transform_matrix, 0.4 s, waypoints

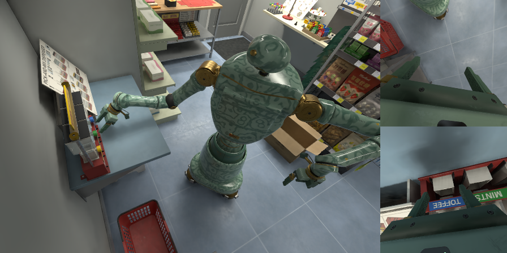R 425 -709 828, 55 -45 -70, 63 78 0, 73. L 295 357 864, 0 -1 -100, -34 94 -1, 110. Base. Camera 865 -56 1680, -61 -18 -77, -40 91 10
right matrix: -0.545 0.631 0.553 0.425 0.440 0.776 -0.452 -0.709 -0.714 -0.003 -0.700 0.828; gripper: 0.073
left matrix: -0.939 -0.343 -0.001 0.295 -0.343 0.939 -0.006 0.357 0.003 -0.006 -1.000 0.864; gripper: 0.110
base: 0.000 0.000 0.000

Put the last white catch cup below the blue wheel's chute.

right matrix: -0.544 0.635 0.549 0.374 0.444 0.773 -0.453 -0.667 -0.712 -0.002 -0.702 0.882; gripper: 0.110
left matrix: -0.940 -0.342 0.006 0.295 -0.343 0.939 -0.011 0.358 -0.002 -0.013 -1.000 0.865
base: 0.000 0.000 0.001
